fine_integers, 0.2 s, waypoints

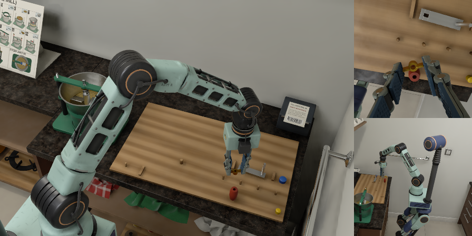R 439 -348 937, 1 -1 -100, 49 -87 1, 35. Base. Camera -432 -477 2013, 66 25 -71, 38 -92 2
43896,-34843,93749,30275,7865,84,3486,0,0,0

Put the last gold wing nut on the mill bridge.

44605,-29640,95402,30420,7796,-22,0,0,-9,-4
